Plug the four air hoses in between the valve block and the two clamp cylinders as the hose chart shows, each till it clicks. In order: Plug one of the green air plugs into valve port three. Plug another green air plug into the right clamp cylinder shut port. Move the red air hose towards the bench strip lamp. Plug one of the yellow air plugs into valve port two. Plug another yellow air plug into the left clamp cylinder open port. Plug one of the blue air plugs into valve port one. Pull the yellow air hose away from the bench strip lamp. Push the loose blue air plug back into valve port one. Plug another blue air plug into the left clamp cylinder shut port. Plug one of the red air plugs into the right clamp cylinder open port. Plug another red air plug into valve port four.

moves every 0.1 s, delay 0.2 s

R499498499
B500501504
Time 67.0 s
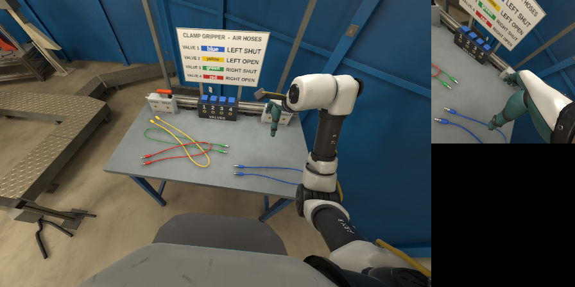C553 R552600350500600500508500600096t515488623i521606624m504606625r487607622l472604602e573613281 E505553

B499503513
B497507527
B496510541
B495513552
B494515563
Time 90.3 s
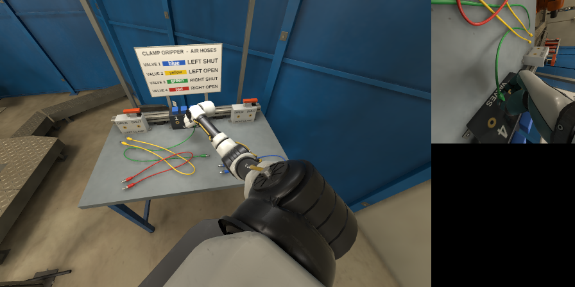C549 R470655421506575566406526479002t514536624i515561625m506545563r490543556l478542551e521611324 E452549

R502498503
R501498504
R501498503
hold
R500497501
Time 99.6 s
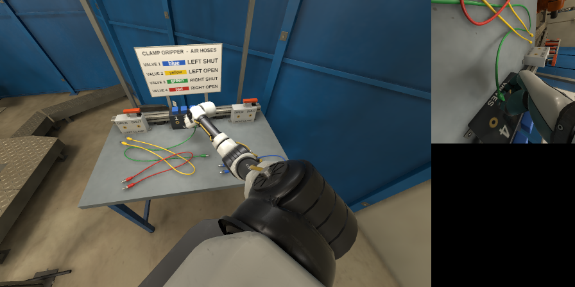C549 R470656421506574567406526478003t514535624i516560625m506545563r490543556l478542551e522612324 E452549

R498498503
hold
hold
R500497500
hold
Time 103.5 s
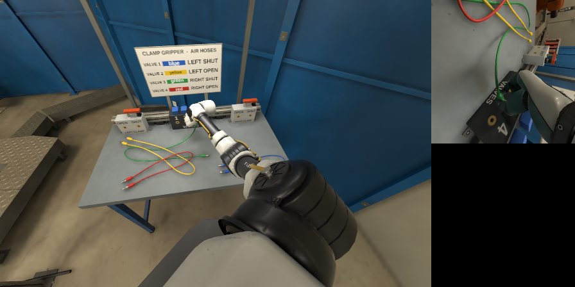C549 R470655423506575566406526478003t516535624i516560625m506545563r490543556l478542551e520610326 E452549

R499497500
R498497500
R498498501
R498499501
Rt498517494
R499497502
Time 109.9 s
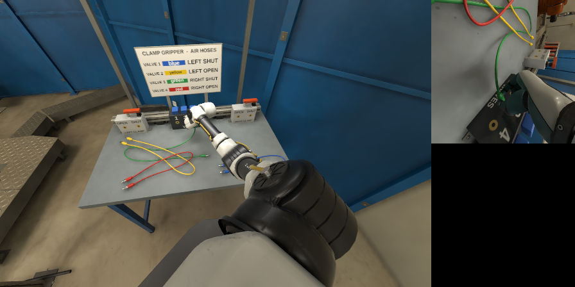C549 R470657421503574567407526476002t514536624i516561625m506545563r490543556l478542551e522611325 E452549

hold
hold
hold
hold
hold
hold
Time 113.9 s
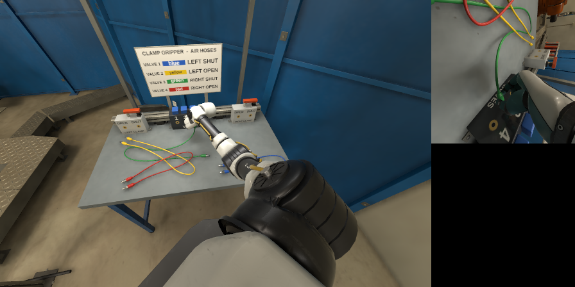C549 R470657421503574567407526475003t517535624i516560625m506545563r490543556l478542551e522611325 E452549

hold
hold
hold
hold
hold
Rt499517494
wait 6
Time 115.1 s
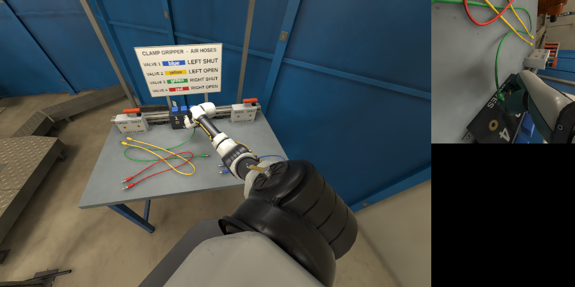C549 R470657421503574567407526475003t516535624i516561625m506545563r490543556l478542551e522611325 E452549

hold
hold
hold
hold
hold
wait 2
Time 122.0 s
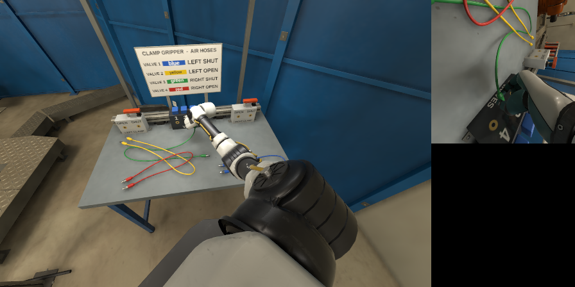C549 R470657421503574567407526475003t515535624i516561625m506545563r490543556l478542551e522611325 E452549

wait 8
Rt502517494
hold
hold
hold
hold
hold
hold
hold
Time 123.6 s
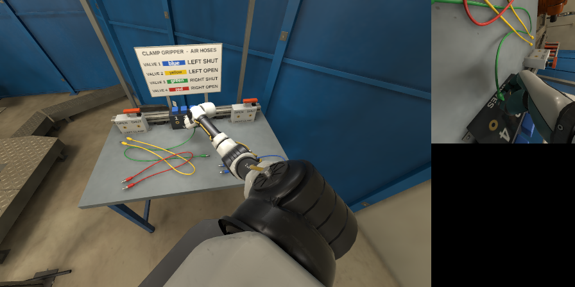C549 R470657421503574567407526475003t516535624i516561625m506545563r490543556l478542551e522611325 E452549

hold
hold
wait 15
Rt500517494
hold
hold
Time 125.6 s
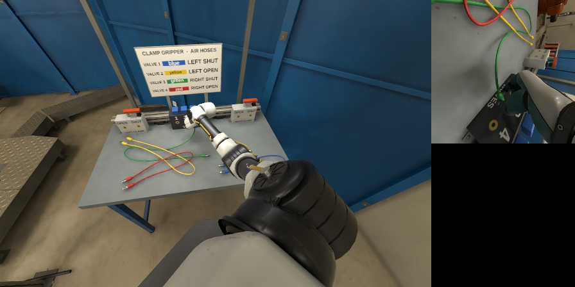C549 R470657421503574567407526475003t516535624i516561625m506545563r490543556l478542551e522611325 E452549

R500495500
R500492501
R500493502
R500496502
R499498502
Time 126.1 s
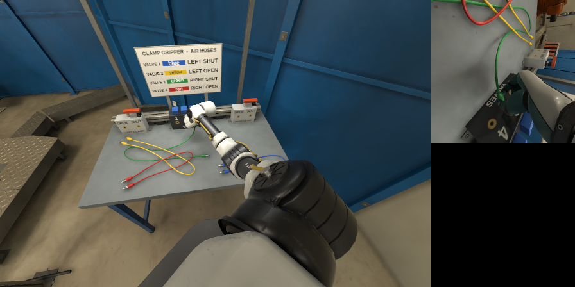C549 R470656422503574567407526475003t516535624i516561625m506545563r490543556l478542551e521611325 E452549

R499497502
hold
hold
hold
R501498497
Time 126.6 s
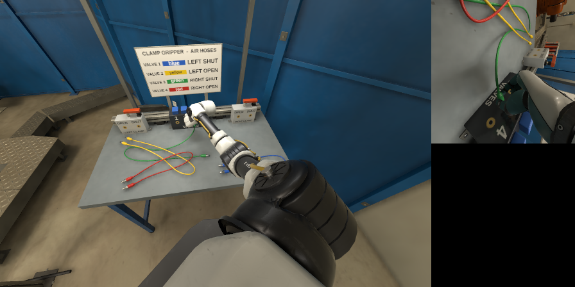C549 R469656423503574567407526475003t516535624i516561625m506545563r490543556l478542551e520610326 E452549

R501498495
R502498495
R502498497
hold
hold
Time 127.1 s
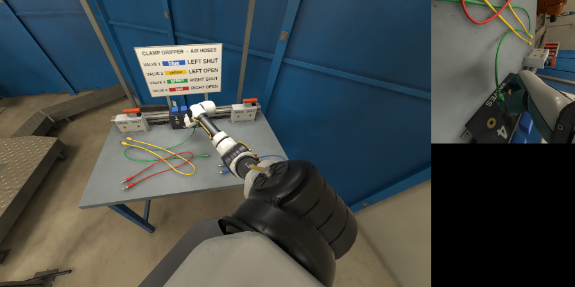C549 R470656422504574567407526476003t516535624i516561625m506545563r490543556l478542551e521611325 E452549

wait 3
R500499500
R500499501
R500498502
R500498502
hold
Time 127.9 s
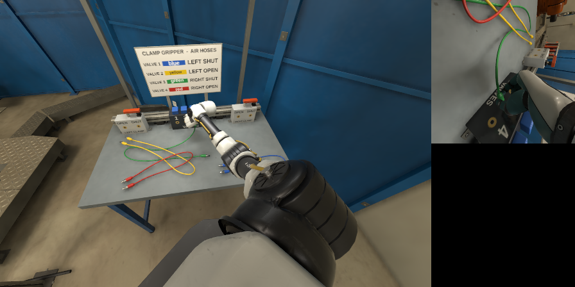C549 R470656423503574567407526475003t516535624i516561625m506545563r490543556l478542551e521610326 E452549

R500497501
R500497501t499517494
hold
hold
R501498497
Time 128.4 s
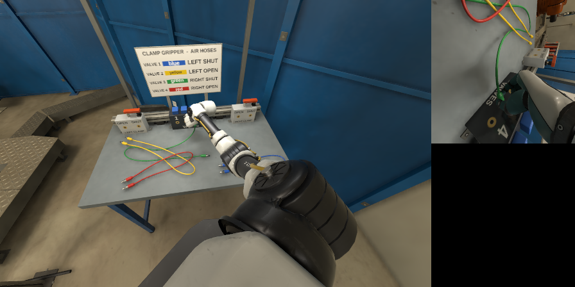C549 R470656423503575567407526475002t516535624i516561625m506545563r490543556l478542551e520610327 E452549

R501498494
R499498494
R497498496
R497498497
hold
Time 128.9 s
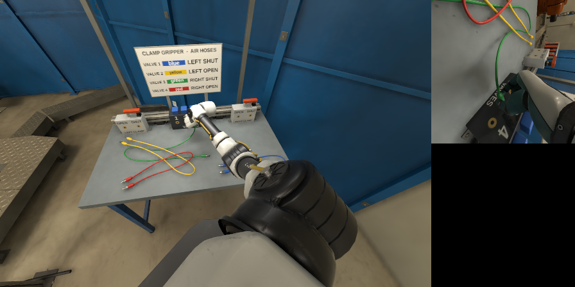C549 R470656422504574567407526476002t515535624i516561625m506545563r490543556l478542551e521611325 E452549

hold
hold
hold
hold
R501498500
R501498501
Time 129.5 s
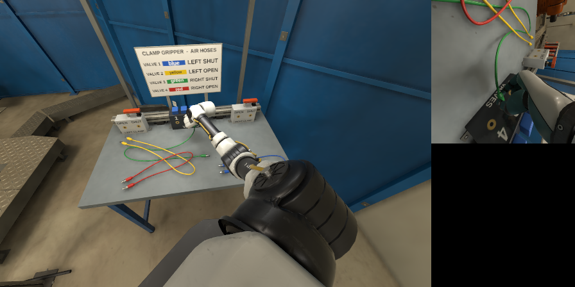C549 R469656422503574567407526475002t515535624i516561625m506545563r490543556l478542551e521611325 E452549

R501498503
R500498503
hold
hold
hold
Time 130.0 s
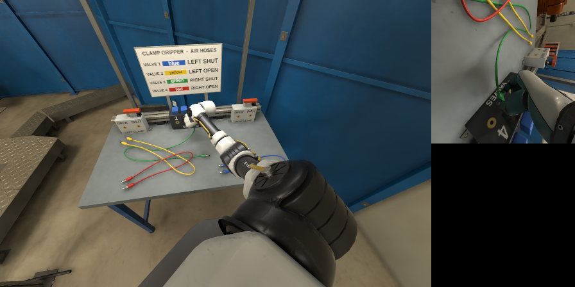C549 R469656423503574567407526476002t515536624i516561625m506545563r490543556l478542551e520610326 E452549

R501496498t501521492i504479492
R501495499t503531485i506469484r500500501
R501495501t504533484i506467483
R500497503i505466482
R501497505r500500499
R501496507
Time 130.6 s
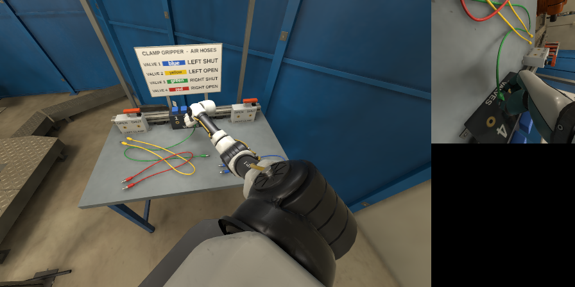C549 R469656424503574567407526475001t515537624i516561625m506545563r490543556l478542551e520609326 E452549

R502495509
R502496509
R503496509
R503495509
R503496510
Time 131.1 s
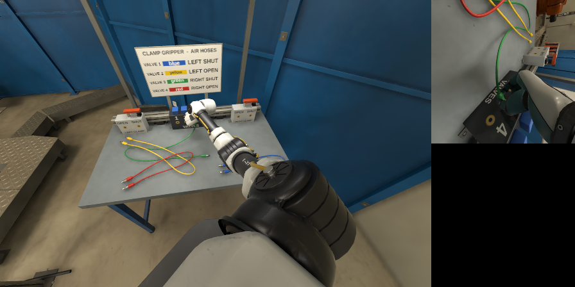C549 R470656426503575566407526475001t515537624i516561625m506545563r490543556l478542551e518607329 E452549

R503495510
R503495510t504532483
R503496508
R503496503
R502496498
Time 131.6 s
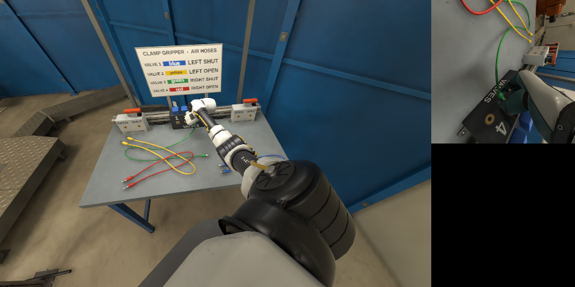C549 R470656428503575566407526474001t516538623i516561625m506545563r490543556l478542551e517605331 E452549

R500497495
R499497492
hold
hold
hold
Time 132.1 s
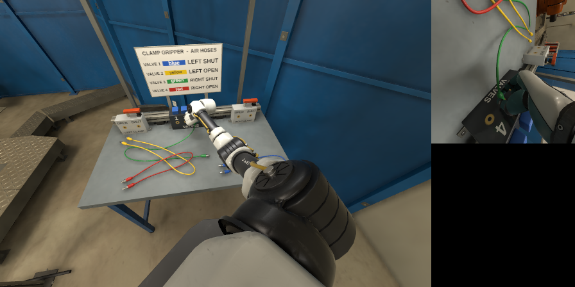C549 R469656426503575567407526475001t515537623i516561625m506545563r490543556l478542551e518607328 E452549

R500497494t502517493i503481493
Rt501500500i500499500
Rt500498500i500502500
Rt501497500i500504500
Rt501492500i500506499m500500502r500499502l500499501
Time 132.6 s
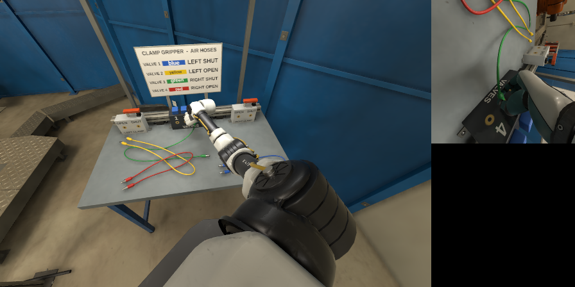C549 R469656425503574567407526476002t514536624i515562626m506545563r490543556l478542551e518608327 E452549

Rt501491500i500506499m500498506r500497503l501498505
Rt501494501i500502500m500499504r500498506l500499503
Ri500499501m500499508r500499504l501498505
Rr500500503l500499504
R499497498i500498500m500500505r500500502l501499504
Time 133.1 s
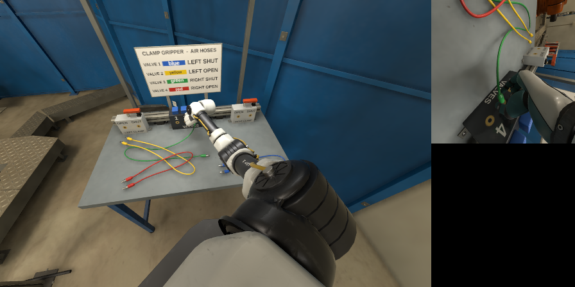C549 R469656425503574567407526475014t515527624i515569625m506544567r490540559l478540555e518608328 E452549

R498492496r500500502
R498483492501501501500m500500502r500500502
R499477487502504502500r500500502l500500501
R500476480505508504500r500500502
R501479473508512506500r500500502
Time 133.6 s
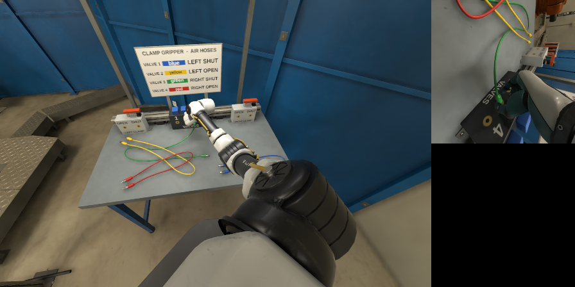C549 R468653424503574567407526476013t515527625i515567626m507544573r490540564l479539559e519609327 E452549

R502483466510517510500
R503488465511519512500
R504494467510520513500
R505498473509517512500
R504501479507514510500
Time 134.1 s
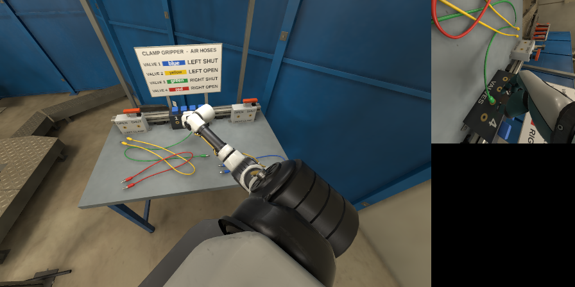C549 R469645414509567573402518496013t515527625i515567626m507543574r490540566l479539560e531620314 E452549

R504503481506515509500
R505506479506520509500
R505507475505525510500
R505507474504529509500
R505506475502531508500
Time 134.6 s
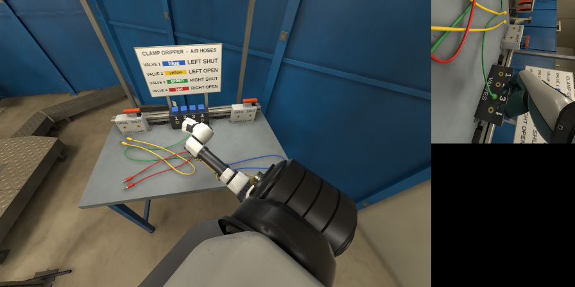C549 R472645402521560577404497529013t515527625i515567626m507543574r490540566l479539560e534629298 E452549

R504507478500532507500
R504506480498532505500
R504506481496532504500
R505506480494533503500
R505506479493532503500
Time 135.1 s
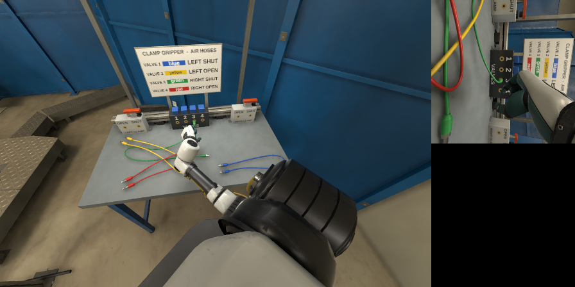C549 R476649391545563563427485567013t515527625i515567626m507543574r490540566l479539560e521633286 E452549

R506506479492530502500
R506506480491528501500
R506505482491525500500
R505504485492521500500
R504502489494515500500
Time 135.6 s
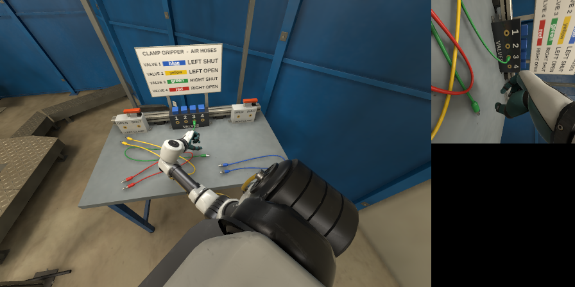C549 R480653379567571522476492597013t515527625i515567626m507543575r490540566l479539560e506630287 E452549

R502500494
hold
hold
hold
hold
hold
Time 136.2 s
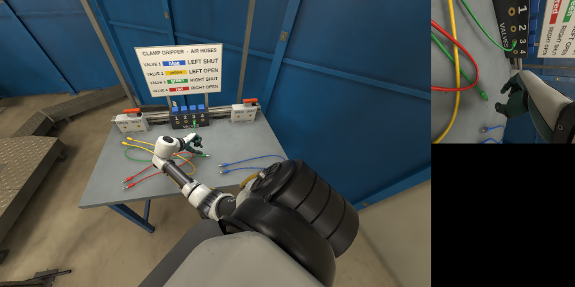C549 R482655374569572502497500600013t515527625i515567626m507543574r490540566l479539560e501628290 E452549

R500499500
hold
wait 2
R503510499500501500500
R506521499500502500500
R507527499
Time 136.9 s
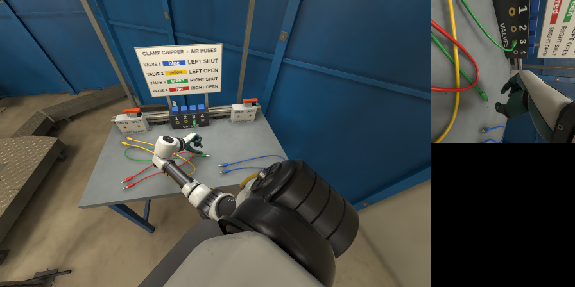C549 R482655374569572502497500600013t515527625i515567626m507543574r490540566l479539560e501628290 E452549

R505524499501501500500
R503519499501501500500
R501515498
R500507499
hold
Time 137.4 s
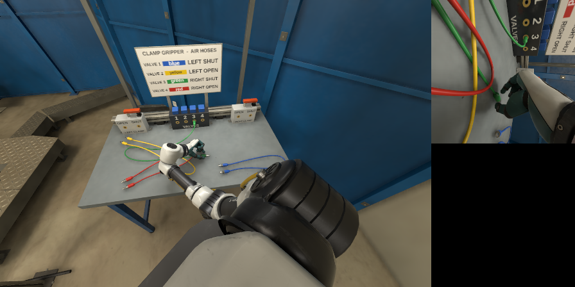C549 R484667374570572500500500600013t515527625i515567626m507543574r490540566l479539560e503628290 E452549

R500499499
Rt500506500i500495500
hold
Ri500495500
Rt500505500i501494500
Rt500505500i501494500
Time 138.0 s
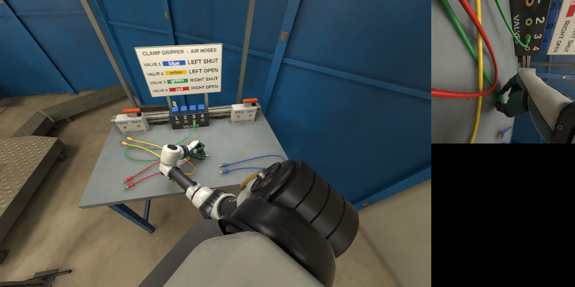C549 R484669374569572500500500600008t515531625i515564626m507543575r490540566l479539560e503628290 E452549

Rt500501499i500498499
Rt501507497i501492497m500500499r500500499l500500499
Rt501515494i502486494m500500497r500500497l501500497
R500497499t502519493i503482493
R500493499m500500497r500500497
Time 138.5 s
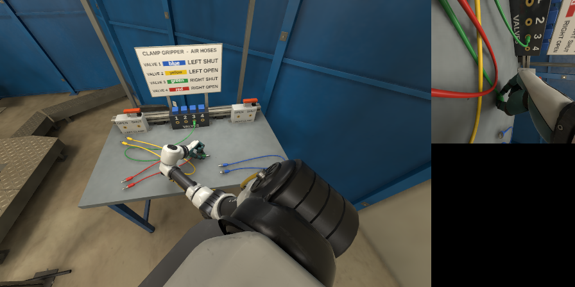C549 R484669374569572500500500600004t515533624i516560625m507544575r490540566l479539560e503628290 E452549

R500487499m500500497r500500497l501500497
R500480499m500500497
R500476499m500500497r500500497
R500481499m500500497r500500497l500500498
hold
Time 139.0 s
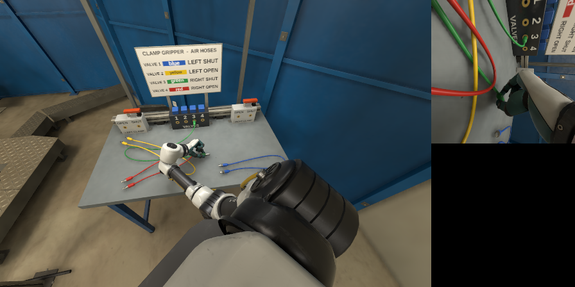C549 R484665374569572500500500600002t515534624i516559625m507544570r491540561l479539555e503628290 E452549

Rm500500497r499501498l500501498
hold
Rm500500497r499501499
Rr500501499l500501499
B499499499
Rm500501498r500501499l500501499 B497494497
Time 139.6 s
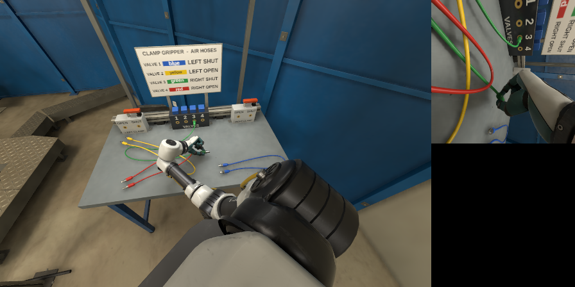C549 R484661374569572500500500600002t515534624i516559625m507544564r490541558l479540552e503628290 E452549

B493488495
B489481492
Rr500501499 B486476489
B483470486
B480466483
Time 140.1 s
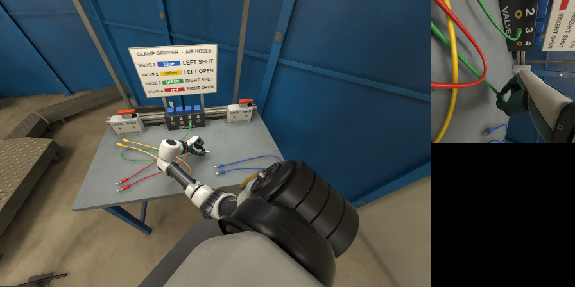C549 R485661374570572500500500600003t515534624i516559625m507545562r490542556l478542551e503628290 E452549

B478463482
B477461481
B476459481
B475459480
B475459480
